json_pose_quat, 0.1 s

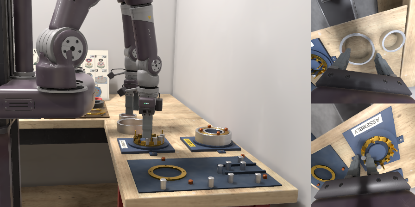R 321 -37 61, 1 1 -100, 26 97 1, 22. L 309 237 80, 0 0 -100, 41 91 0, 73. Base. Camera 108 -1194 390, 20 96 -19, 98 -19 4
{"right": {"position": [0.321, -0.037, 0.061], "rotation": [0.005, 0.129, 0.992, 0.004], "gripper": 0.022}, "left": {"position": [0.309, 0.237, 0.080], "rotation": [0.001, -0.209, -0.978, 0.002], "gripper": 0.073}, "base": [0.000, 0.000, 0.000]}

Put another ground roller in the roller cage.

{"right": {"position": [0.328, -0.044, 0.079], "rotation": [0.005, 0.140, 0.990, 0.004]}}
